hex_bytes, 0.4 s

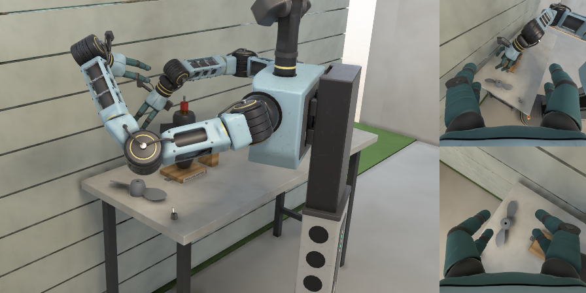R -246 640 1759, -55 83 9, 15 -1 99, 71, tips 19 -43 131, 19 44 131, -19 43 131, -19 -43 131. L -260 417 1538, 28 48 83, 96 -14 -24, 112, tips 19 66 131, 19 -66 131, -19 -66 131, -19 66 131. Base. Camera 905, 1 38 92, 100 -4 0

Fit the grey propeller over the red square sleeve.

6416DABF396D7EA5C75F48008008008008008008008008008008008007FF8037FC800800800000800800800800800800800800800800800800800800800
